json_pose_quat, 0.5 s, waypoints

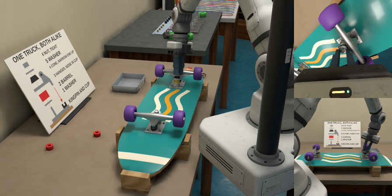R 556 53 955, -19 17 -97, 32 -92 -22, 18. Base. Camera -651 718 1489, 83 -36 -43, -41 -91 -3
{"arm": {"position": [0.556, 0.053, 0.955], "rotation": [0.101, -0.977, -0.170, 0.082], "gripper": 0.018}, "base": [0.000, 0.000, 0.000]}

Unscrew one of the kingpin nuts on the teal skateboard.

{"arm": {"position": [0.557, 0.057, 0.965], "rotation": [0.060, -0.964, 0.232, 0.114]}}
